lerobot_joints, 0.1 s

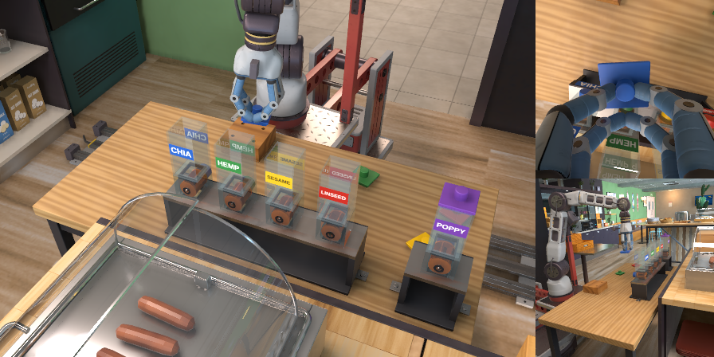R joints -26 7 94 -5 75 -83, 763 192 250, 8 -6 -100, -34 94 -8, 15, tips 19 -15 146, 18 16 146, -18 6 142, -18 -5 143. Torso joints 223. Base. Camera 1538 699 865, -65 -40 -65, -52 86 -1
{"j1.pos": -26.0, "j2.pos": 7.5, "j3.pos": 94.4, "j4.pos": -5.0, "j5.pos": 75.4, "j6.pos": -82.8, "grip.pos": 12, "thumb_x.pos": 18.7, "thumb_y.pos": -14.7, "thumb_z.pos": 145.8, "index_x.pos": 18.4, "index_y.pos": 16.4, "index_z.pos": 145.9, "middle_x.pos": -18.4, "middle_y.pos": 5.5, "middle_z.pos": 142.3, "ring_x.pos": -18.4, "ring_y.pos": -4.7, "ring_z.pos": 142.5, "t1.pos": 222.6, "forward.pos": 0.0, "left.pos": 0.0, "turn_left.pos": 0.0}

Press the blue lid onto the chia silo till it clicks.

{"j1.pos": -21.7, "j2.pos": 7.2, "j3.pos": 89.0, "j4.pos": -6.3, "j5.pos": 80.3, "j6.pos": -82.8, "grip.pos": 0, "thumb_x.pos": 18.7, "thumb_y.pos": 5.3, "thumb_z.pos": 136.8, "index_x.pos": 18.4, "index_y.pos": -13.6, "index_z.pos": 130.9, "middle_x.pos": -18.4, "middle_y.pos": -12.5, "middle_z.pos": 132.3, "ring_x.pos": -18.4, "ring_y.pos": 14.4, "ring_z.pos": 131.4, "t1.pos": 222.6, "forward.pos": 0.0, "left.pos": 0.0, "turn_left.pos": 0.0}
